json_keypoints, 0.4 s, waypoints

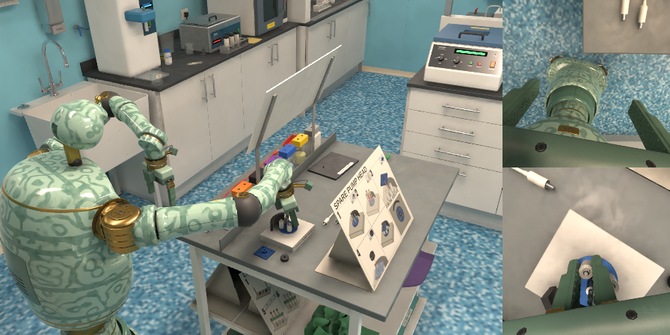R 652 -332 60, 21 -16 -96, -59 -80 0, 15. L 348 -6 169, 0 0 -100, 0 -100 0, 110. Base. Camera -363 -1192 1030, 60 63 -49, 71 -71 -4
{"right": {"points": [626.5, -313.4, 175.9, 662.6, -318.4, 60.2, 641.8, -346.4, 60.2]}, "left": {"points": [348.7, -6.1, 289.4, 348.5, -70.9, 169.3, 348.4, 59.1, 169.5]}, "base": [0.0, 0.0, 0.000]}

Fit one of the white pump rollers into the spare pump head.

{"right": {"points": [626.7, -313.3, 175.5, 666.8, -312.6, 59.8, 637.1, -351.5, 59.6]}, "left": {"points": [348.4, -5.7, 289.5, 348.4, -70.8, 169.5, 348.4, 59.2, 169.5]}, "base": [0.1, -0.3, 0.001]}
